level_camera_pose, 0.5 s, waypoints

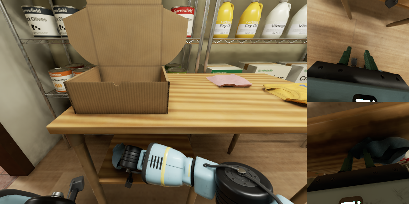R -83 544 389, -4 84 54, -100 0 -7, 31. L -154 436 93, 0 98 18, 100 0 -1, 40. Base. Head 0 28. Camera 1017, 0 47 88, 100 0 0
R479636347496584554400500493031 L462609273500598518600500499040 B500500500 E500500

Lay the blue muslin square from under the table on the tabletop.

R479637347 L461609273
